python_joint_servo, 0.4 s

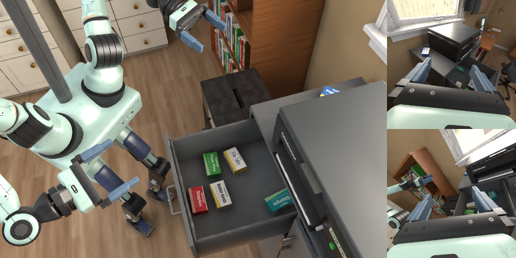R joints 19 1 -7 117 70 84 67, 319 -169 1078, 34 94 -8, 87 -34 -36, 94. L joints -27 -45 -32 144 34 -2 99, 293 289 1079, 94 -17 -29, -19 -98 -5, 94. Torso joints 272. Camera 695 -350 1682, -37 45 -81, 85 52 -11
right.servo_j([0.331, 0.014, -0.125, 2.049, 1.224, 1.474, 1.177])
right.gripper.move(0.094)
left.servo_j([-0.472, -0.792, -0.567, 2.509, 0.587, -0.035, 1.727])
left.gripper.move(0.094)
torso.move(0.272)

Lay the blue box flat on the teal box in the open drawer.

right.servo_j([0.331, 0.015, -0.125, 2.048, 1.225, 1.474, 1.177])
left.servo_j([-0.489, -0.739, -0.586, 2.462, 0.594, -0.027, 1.732])
